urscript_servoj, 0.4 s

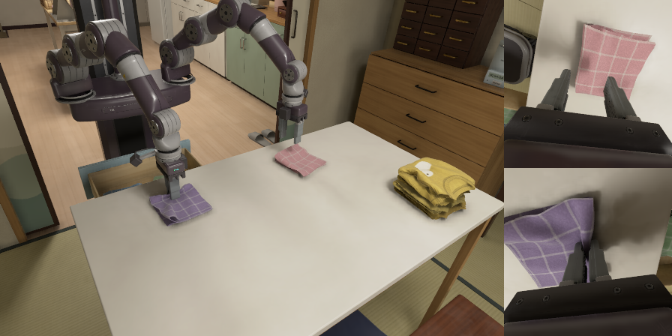R joints -18 61 -4 80 -1 42 -74, 549 -36 795, 3 0 -100, -100 -3 -3, 11. L joints 24 51 -2 80 1 47 -100, 527 400 860, 5 2 -100, 97 25 5, 53. Torso joints 631. Base. Camera 1327 -280 1420, -69 46 -56, 53 85 4
servoj([-0.3066, 1.0591, -0.0761, 1.3929, -0.0150, 0.7314, -1.2832]) # right
rq_move(226) # right
servoj([0.4276, 0.8982, -0.0417, 1.4036, 0.0093, 0.8256, -1.7518]) # left
rq_move(112) # left
set_torso([0.631])
set_base([0.000, 0.000, 0.0000])

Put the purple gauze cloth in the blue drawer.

servoj([-0.3267, 0.9677, -0.0278, 1.5360, -0.0290, 0.6430, -1.2451]) # right
rq_move(253) # right
servoj([0.4277, 0.8973, -0.0417, 1.4044, 0.0093, 0.8255, -1.7520]) # left
